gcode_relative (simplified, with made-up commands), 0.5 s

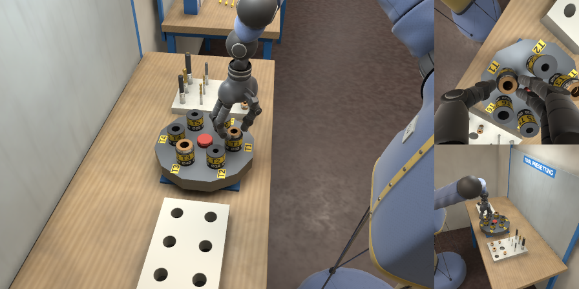R 571 -97 141, 2 3 -100, 70 71 4, 40, tips 0 -32 176, 15 32 179, -15 30 178. Base. Camera 360 629 805, 25 -67 -70, -94 -34 0

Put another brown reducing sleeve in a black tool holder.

G91 G1 X8.3 Y-53.9 Z22.8 A0.0 B0.0 C0.0 S43.9
M100 (thumb) 0.0 -2.0 0.2
M100 (index) 0.0 -3.7 -1.2
